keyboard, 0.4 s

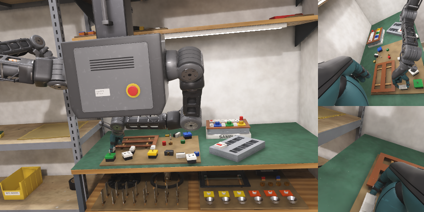R -294 498 1341, -34 94 4, 10 -1 99, 23, tips 15 20 124, 15 73 125, 7 44 71, -10 40 63. L -488 119 1311, -1 100 1, -92 0 -40, 96, tips 15 12 123, 21 -106 124, 4 -106 125, -13 -107 122. Base. Camera 538, -2 21 98, 100 8 0

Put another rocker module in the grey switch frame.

R> d28 r34 s3 q2 x15 thumb -2 -17 10 index -3 15 10 middle 0 0 -4 ring 0 1 -4
